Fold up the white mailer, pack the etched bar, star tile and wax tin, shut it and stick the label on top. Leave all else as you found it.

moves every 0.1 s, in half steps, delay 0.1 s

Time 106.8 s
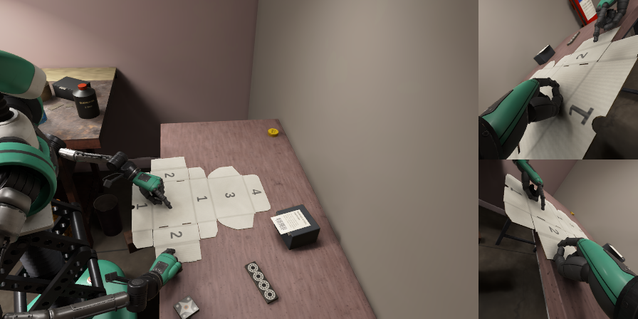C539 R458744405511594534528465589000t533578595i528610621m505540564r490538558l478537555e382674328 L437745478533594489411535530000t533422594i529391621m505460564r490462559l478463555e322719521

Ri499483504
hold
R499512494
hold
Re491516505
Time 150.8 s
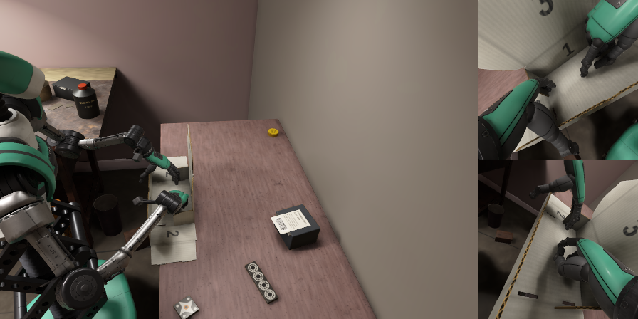C539 R454740462500600508499492600000t533578594i528610621m505540564r490538558l478537555e417699362 L434735499484598491403483481096t519521618i521385619m504385620r487384616l472387596e344713524

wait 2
Lt500499500
hold
Lm495499500
Ri501483504
Lt501500500
Lr512505501
L499530498496500500500
L499530498496500502500
L497532499496500505500
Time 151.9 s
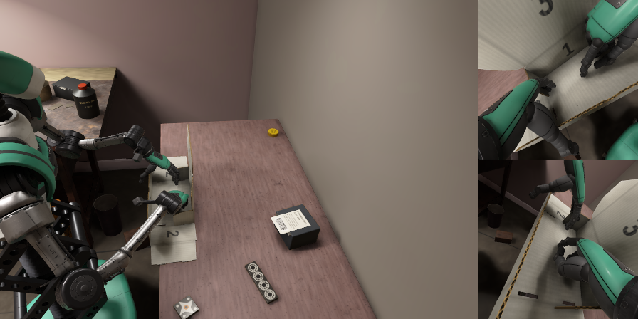C539 R454740462500600508499492600000t533578594i528610621m505540564r490538558l478537555e417699362 L434735499484598491403482481096t519522617i521385619m504385620r487384617l472387596e344713524

L497532499495500507500r512505500
L497532499494500510500
L496532497492500511500m495500500
L496532500492500511500
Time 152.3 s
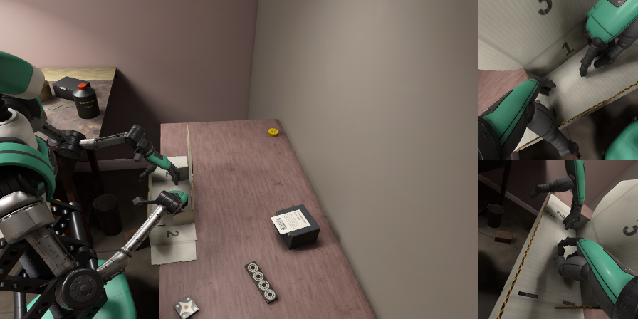C539 R454740461500600508499492600000t533578594i528610621m505540564r490538558l478537555e417699362 L434735499482598492404480481096t519521618i521385619m504384619r487383616l472387596e345713524

L496532500492500511500m495501501
R497530495i501482505 L497532499r512507502
Lt500500501m495502502
Lm495503502
Lr511508503
Lm495503503
Lm495504503r511508502
R497528495 Lt501498501r511509502
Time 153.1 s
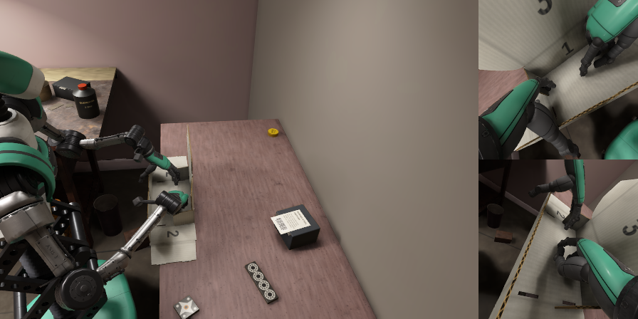C539 R454740461500600509499491600000t533578594i528610621m505540564r490538558l478537555e417699362 L434735499482598492404480481096t518523618i521385619m504383619r488383616l472387596e345713524

R497526495 Lt501497500
R498524496
R498520496i502481505
R497518495 Lt502499500
